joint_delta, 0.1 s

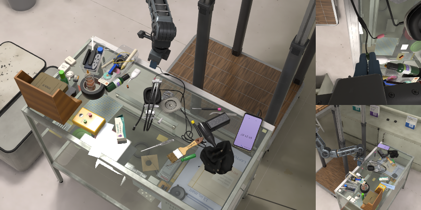R joints -78 35 -51 81 16 -109 -64, 154 544 79, 22 5 -98, -21 98 0, 7. Torso joints 436. Camera -490 1466 1495, 31 -45 -84, -84 -54 -2

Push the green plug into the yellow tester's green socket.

R507498536554556469498493
